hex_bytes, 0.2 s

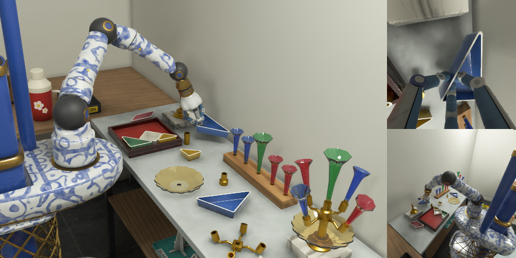R 52 823 1701, 36 93 12, 92 -33 -22, 0, tips 0 -11 145, 5 3 146, -5 3 146. Base. Camera 893, 2 45 89, 100 -3 0

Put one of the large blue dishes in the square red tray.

82783C755800800800C60800800800800800800800800800800800800
